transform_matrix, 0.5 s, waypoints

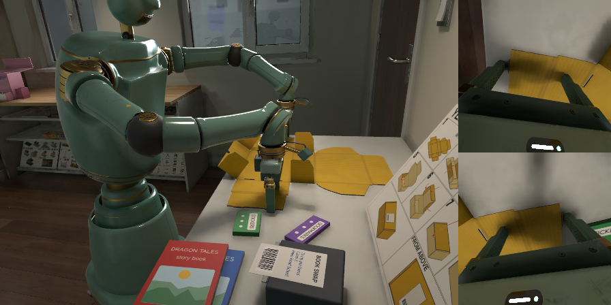R 610 -225 14, 1 3 -100, 1 -100 -3, 110. L 605 231 14, -1 -3 -100, 0 -100 3, 109. Base. Camera 700 -969 440, -25 90 -37, 97 24 -6
right matrix: 1.000 0.005 0.006 0.610 0.005 -1.000 0.026 -0.225 0.006 -0.026 -1.000 0.014; gripper: 0.110
left matrix: 1.000 0.001 -0.008 0.605 0.001 -0.999 -0.033 0.231 -0.008 0.033 -0.999 0.014; gripper: 0.109
base: 0.000 0.000 0.000

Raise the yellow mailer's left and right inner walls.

right matrix: 1.000 0.006 0.003 0.610 0.005 -0.999 0.040 -0.215 0.003 -0.040 -0.999 0.012
left matrix: 1.000 0.000 -0.014 0.605 -0.001 -0.999 -0.053 0.222 -0.014 0.053 -0.999 0.013; gripper: 0.110
